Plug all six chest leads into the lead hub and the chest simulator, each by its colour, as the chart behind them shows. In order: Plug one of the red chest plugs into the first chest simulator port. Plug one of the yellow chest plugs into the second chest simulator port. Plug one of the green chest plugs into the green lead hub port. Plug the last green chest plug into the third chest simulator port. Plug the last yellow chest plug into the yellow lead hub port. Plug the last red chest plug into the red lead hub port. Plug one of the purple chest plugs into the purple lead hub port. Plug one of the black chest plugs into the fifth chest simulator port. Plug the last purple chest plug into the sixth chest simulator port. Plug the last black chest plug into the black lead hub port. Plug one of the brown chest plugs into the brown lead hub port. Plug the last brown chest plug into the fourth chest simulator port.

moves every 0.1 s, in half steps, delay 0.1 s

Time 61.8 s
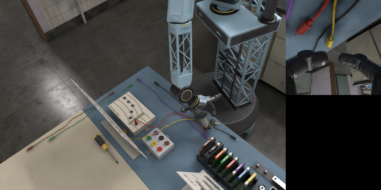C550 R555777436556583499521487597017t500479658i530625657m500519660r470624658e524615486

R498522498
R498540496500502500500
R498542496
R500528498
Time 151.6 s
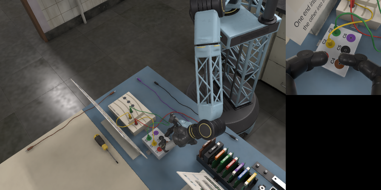C550 R494760403433569526547512588017t500478658i530622660m500519660r470624657e544632466

R545470511467506484500
R543480513467506482500
R539488516467504482500
R537494518467502480500
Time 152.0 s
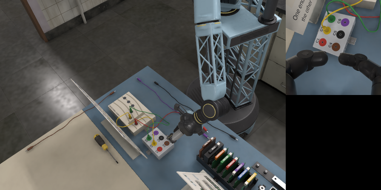C550 R505755405443582507553530579017t500478658i530622660m500519660r470624657e543612478

R537498518469500480500
R531502520469500478500
R531506522470500476500e495454544
R530508524472500474500e493460543
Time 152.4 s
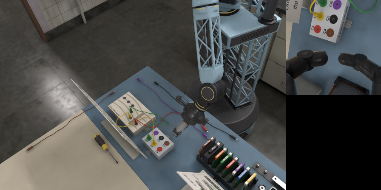C550 R512755409456589487559539571017t500478658i530622660m500519660r470624657e542601488

R534510524472498472500e489466541
R534512526474498470500
R532510528478498469500
R534512526482498467500
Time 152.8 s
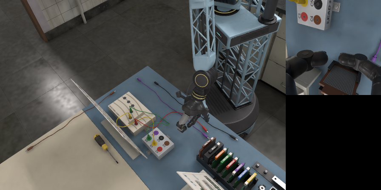C550 R519757413472592472566540564017t500478658i530622660m500519660r470624657e541596494

R534512526484498465500
R534512526486498463500e464498528
R534514528489498461500e467504520
R534520528493500460500e488506501
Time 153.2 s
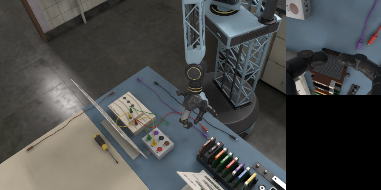C550 R528759418496592461574529560017t500478658i530622660m500519660r470624657e536594500

R534522526496502462500e491512491
R536528524498504462500e479522489
R532534526500504462500
R530544524502506464500
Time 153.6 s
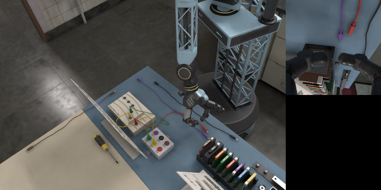C550 R537765424523588459582506557017t500478658i530622660m500519660r470624657e530598499

R527554522502506468500
R521556517502506474500
R515550513501504480500
R508530507
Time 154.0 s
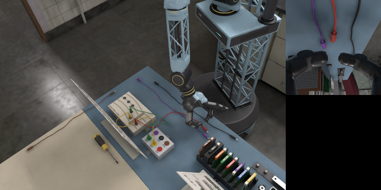C550 R542775428537583459584490553017t500478658i530622660m500519660r470624657e522607497

hold
R500500502500500500500
hold
R500504500
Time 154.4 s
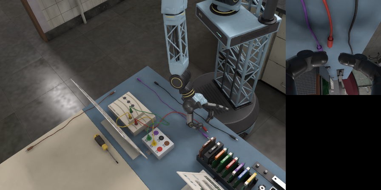C550 R543777428539582459584487553017t500478658i530622660m500519660r470624657e518611496

R500520500500506500500
R500538498500510500500
R500540500
R502528500
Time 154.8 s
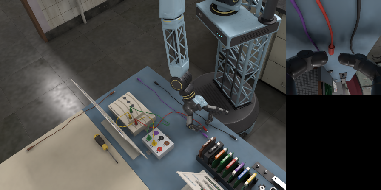C550 R543784428537582457586487549017t500478658i530622660m500519660r470624657e514617495

R502514500500502500500
R498504500
hold
hold
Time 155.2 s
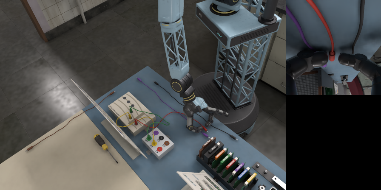C550 R543785428537582457586487549016t500479657i530622660m500519660r470624657e513618494

hold
hold
hold
Rt500501501i500503497m500499500
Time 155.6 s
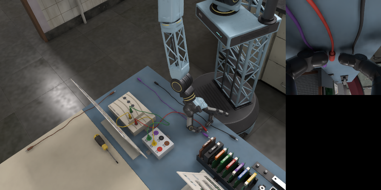C550 R543785428536582457586487549016t500479657i530622660m500519660r470624657e513618494

Rt500504501m500495501
hold
Rt500504500m500495500
Rt500504500m500494499
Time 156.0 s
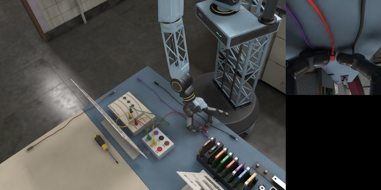C550 R543785428536582457586487549008t500483658i530621660m500514661r470624657e513618495

Rm500494499
R502502500t500501500m500495500
Rt500504498i500502498m500492496r500498502
Rt500509495i500498501m500485491r500495505
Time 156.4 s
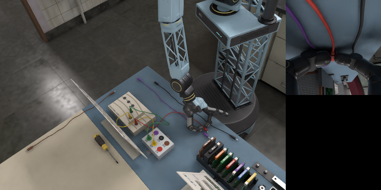C550 R543785428536582457586487549004t500484658i530621660m500511661r470624657e513618495

Rt500513492i500495504m500479485r500493506
Ri500493505r500492506
Rt500513492i500495504m500478486r500492506
Ri500497502r500492506
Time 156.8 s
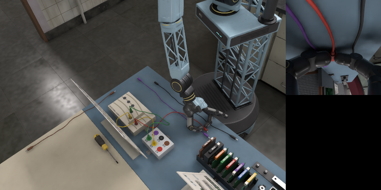C550 R543785428536582457586487549004t500484658i530610669m500511661r470616664e513618494

Rr500492505
Ri500499500r500492505
R502498500i500501499r500492505
R498472500499498508500r500492505
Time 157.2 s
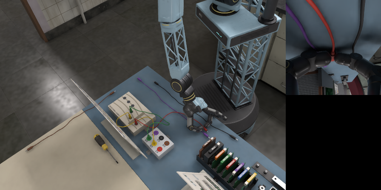C550 R543785428536582457586487549004t500484658i530604673m500511661r470607670e513618494

R494442496499494516500t500513493i500504497m500480487r500492504e545436515
R486424493500492526500t500511494m500483489e565420516
R477428485500492534500t500510495m500485491r500496502e571420516
R469434482500492538500t500511494m500483489r500496502e577428511
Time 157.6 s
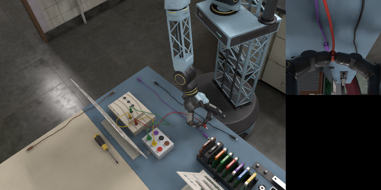C550 R541773427526587457585500553004t500484658i530602674m500511661r470598675e521607497

R467440480502494538500t500512493m500481488r500497501e590438500
R469450478504496536500t500513492m500479486e594450492
R466456476506498536500t500514491m500478485e591462486
R462460470508498536500
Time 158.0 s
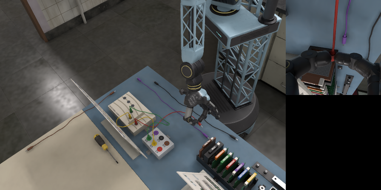C550 R533762423504591459580521557004t500484659i530601674m500511661r470594676e538594498

R460460464510500537500
R455464459514500537500
R453466455518502537500e535504480
R449472453520502537500e522516473
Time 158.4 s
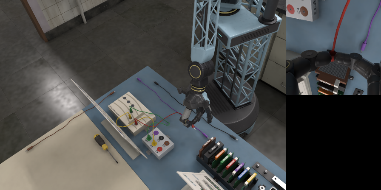C550 R524754415481593468571536560003t500484659i530601674m500511661r470594676e552590495

R455476449522502535500e514526465
R453478447524502533500e505536458
R449482449528502528500e503544452
R451484451530502526500e503552448
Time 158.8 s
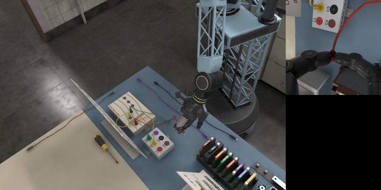C550 R512749405459590484562541567003t500484659i530601674m500511661r470594676e553595489

R453486451530502526500e504558444
R453486455532500524500
R455488457533498522500
R457492461533498522500
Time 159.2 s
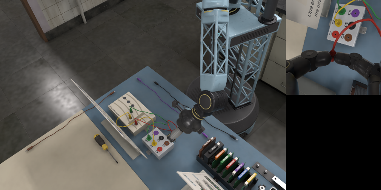C550 R501745395443582507555532577003t500484659i530601674m500511661r470594676e552610475

R460494464533498522500
R460498472533496520500
R459504481535494518500
R460520501535494518500
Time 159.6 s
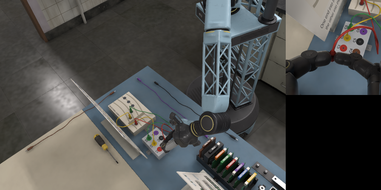C550 R492744389433570524549518585003t500484659i530601674m500511661r470594676e554627465

R465538520535494516500
R472556536531492514500
R479572545525494510500e510556475
R488574535514496507500
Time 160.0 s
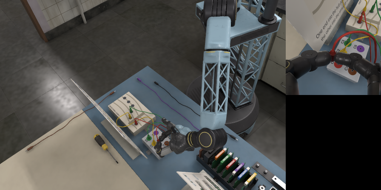C550 R486755396426557536544502590003t500484659i530601674m500511661r470594676e555640458

R495564516506498504500t500512493i500506496m500481488r500499500
R498542506t500511494m500483490
Rt500507496i500505497m500488493r500499501
R500500500i500505497
